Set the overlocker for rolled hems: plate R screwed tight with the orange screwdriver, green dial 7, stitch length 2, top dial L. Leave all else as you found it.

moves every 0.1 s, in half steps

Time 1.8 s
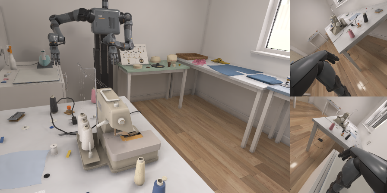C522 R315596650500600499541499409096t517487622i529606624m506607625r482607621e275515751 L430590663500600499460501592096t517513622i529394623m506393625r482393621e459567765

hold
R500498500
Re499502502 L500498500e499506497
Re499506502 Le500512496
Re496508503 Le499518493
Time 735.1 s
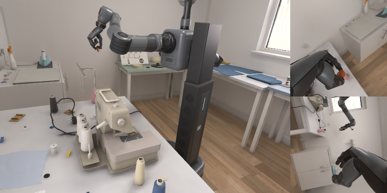C522 R542575697426562526441459431032t517522623i526571624m506571625r487540567e654571643 L422547565519595523591474533009t515475624i524443624m506455563r486457556e472528483

hold
hold
hold
hold
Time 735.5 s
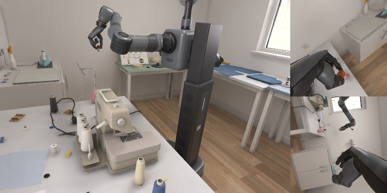C522 R544574696426562527441459431032t517522623i526571624m506571625r487540567e654571643 L423546565519595523591474533009t515475624i524443624m506455563r486457556e471528484

hold
hold
hold
hold
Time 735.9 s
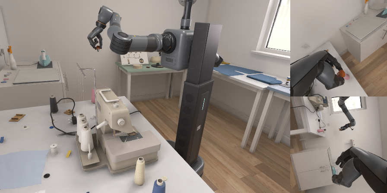C522 R543574696426562526441459430032t517522623i526571624m506571625r487540567e653571643 L423546564519595523591474533009t515475624i524443624m506455563r486457556e471528484

hold
L486520478507492503500e516536485
L474544452514482509500e540564464
L468566424521472512500t503487498i499513495e565590454
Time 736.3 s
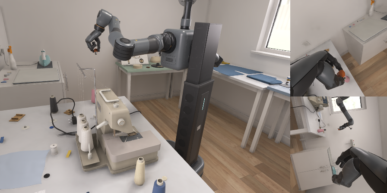C522 R543575697426562526441459431032t517522623i526571624m506571625r487540567e653570643 L419552558513594531588475539009t515475624i524443624m506455563r486457556e475534480

L467578408525466517500e587606453
L467586404528464520500e606606460
L472588406527466522500t503484496i499515493e616606476
L477592409527468522500t504481495i499517492e622600490
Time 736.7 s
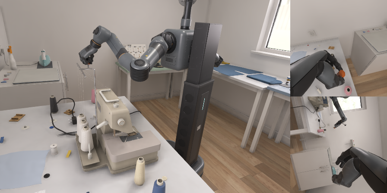C522 R543574696426562526441459430032t517522623i526571624m506571625r487540567e653570643 L411570538489586550580477556009t515474624i524444624m506454563r486457556e496557472

L482596409528468525500t504479494i499519491e628586502
L486598409528468525500t504477493i498521489e628572515
L492602407530470526500t505475492i498523488e625568531
L496600411530472526500e615562547
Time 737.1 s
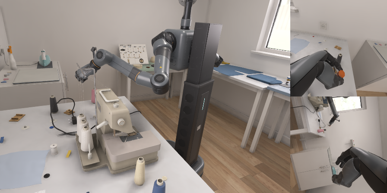C522 R543574696426562526441459430032t517522623i526571624m506571625r487540567e653571643 L408590519463570562570477568008t513473623i524444624m506454563r486457556e523573475

L501602416530472526500t507475492e601558558
L504588431526478524500
L508570446520484519500
L505538471511490510500
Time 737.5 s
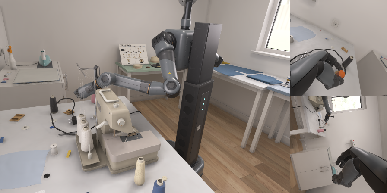C522 R543574696426562526441459430032t517522623i526571624m506571625r487540567e653571643 L408606505445552565563475573007t513473623i524444624m506455563r486457556e540583486

hold
L499500502502500501500
L499500502t508482495i499517492
L500500500500500500500t507489498i499511496
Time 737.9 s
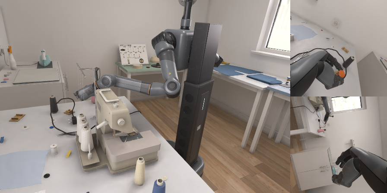C522 R543574696426562526441459430032t517522623i526571624m506571625r487540567e653571643 L408607505444551566563475573008t513474624i524444624m506455563r486457556e541584487

hold
Li499511495
Lt503488497
L498502499
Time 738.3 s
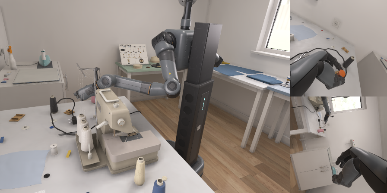C522 R543574696426562526441459430032t517522623i526571624m506571625r487540567e653571643 L408607505444551565563475574009t517475624i524443624m506455563r486457556e541584487

L490514497
L479528492
L472542489501502498500
L466550488502502496500
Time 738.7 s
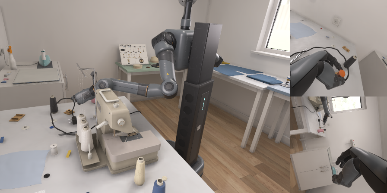C522 R543574696426562526441459430032t517522623i526571624m506571625r487540567e653571643 L404614503445551566563474573009t516475624i524443624m506455563r486457556e538585487

L465550490t502486497i499513495
L467548491501502498500t502484496i499515494
L469538500t503481495i499517492
L470526508t503484497i499515494
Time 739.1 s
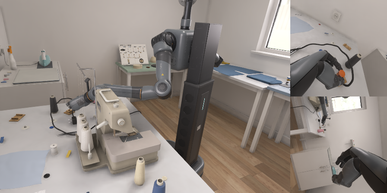C522 R543574696426562526441459430032t517522623i526571624m506571625r487540567e653571643 L396623502446551567564472572009t515474624i524444624m506455563r486457556e529586488

L473522514t504486497i499513495
L475520515t503488498i499511496
L479514516
L483510516
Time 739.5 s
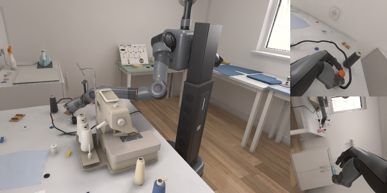C522 R543574696426562526441459430032t517522623i526571624m506571625r487540567e653571643 L391627506446551567564473572009t515474624i524443624m506455563r486457556e524589491

L489506514e489506510
L490504511e490504506
L495502506e494502504
Le499500502
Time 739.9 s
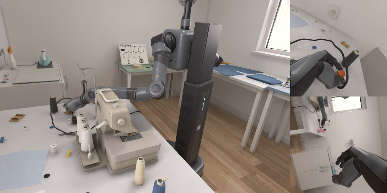C522 R543574696426562526441459430032t517522623i526571624m506571625r487540567e653571643 L389628508446551567564473572009t515474624i524443624m506455563r486457556e522590493

hold
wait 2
L499504502
L496508503
L497508501
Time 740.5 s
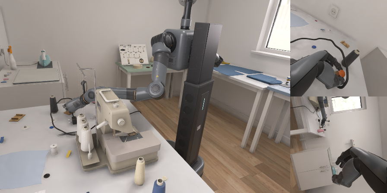C522 R543574696426562526441459430032t517522623i526571624m506571625r487540567e653571643 L389629508446551567564473572009t515474624i524443624m506455563r486457556e521590494

L500508500
L500506500
L500506500
L500506500
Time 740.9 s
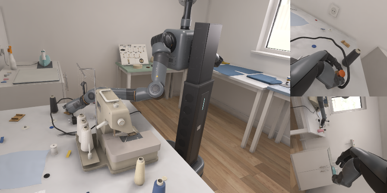C522 R543574696426562526441459430032t517522623i526571624m506571625r487540567e653571643 L389630508446551567564473572009t515474624i524443624m506455563r486457556e521591494

L500508500
L500508500
L500508500
hold
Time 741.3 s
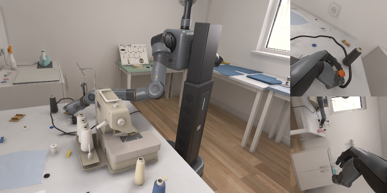C522 R543574696426562526441459430032t517522623i526571624m506571625r487540567e653571643 L389632508446551567564473572009t515474624i524443624m506455563r486457556e521591495

Lt502485496i499510496
hold
hold
hold
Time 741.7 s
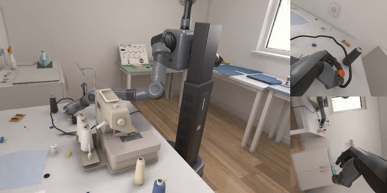C522 R543574696426562526441459430032t517522623i526571624m506571625r487540567e653571643 L389632508446551567564473572008t514473623i524442625m506455563r486457556e521591495

L501502498
hold
L503502499
hold
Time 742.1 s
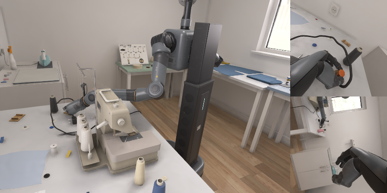C522 R543574696426562526441459430032t517522623i526571624m506571625r487540567e653571643 L389632508446551567564473572008t514473623i525442625m506455563r486457556e521591495

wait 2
Lt503489498i499509497m500501501r500500501
Lt503496499i500500499m500501505r500501505
Lt503504500i501490500m500502508r500502508
Lt502507500i501487500m500500506r500500507
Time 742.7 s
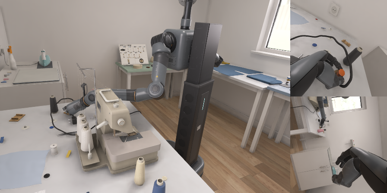C522 R543574696426562526441459430032t517522623i526571624m506571625r487540567e653571643 L389632508446551567564473572009t516473623i525438625m506456568r487459561e521591495

Lt501508500i501487500m500500506r500500506
Lt500505500i500494500m500500505r500501504
Lt500502500
hold
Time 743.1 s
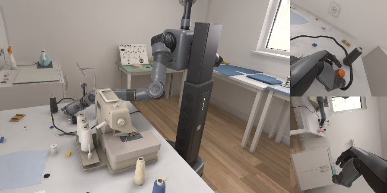C522 R543574696426562526441459430032t517522623i526571624m506571625r487540567e653571643 L389632508446551567564473572022t517480623i526427625m506456575r487460567e521591495

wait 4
L501498498
L507496495
L514494489
L518492486
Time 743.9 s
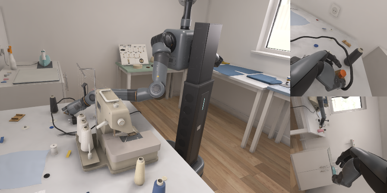C522 R543574696426562526441459430032t517522623i526571624m506571625r487540567e653571643 L391631506446551567564473572022t517480623i526427625m506456575r487460567e522590494

L519488485
L521484484
L524478483
L528468483
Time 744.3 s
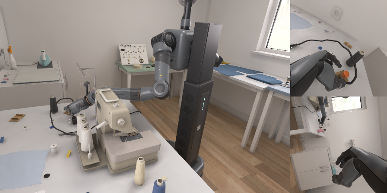C522 R543574696426562526441459430032t517522623i526571624m506571625r487540567e653571643 L396627503446551567564473572022t517480623i526427625m506456575r487460567e527588490

L533456487
L537446498e540478477
L539438508e543480481
L540434513e542482487
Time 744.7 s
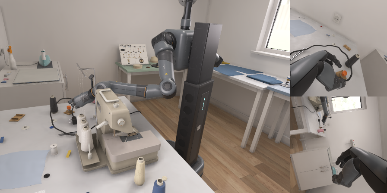C522 R543574696426562526441459430032t517522623i526571624m506571625r487540567e653571643 L404615503446551567564473572022t517480623i526427625m506456575r487460567e535584486

L544432519e545482490
L546434524e546482493
L550438529e547482498
L554440535e549484504
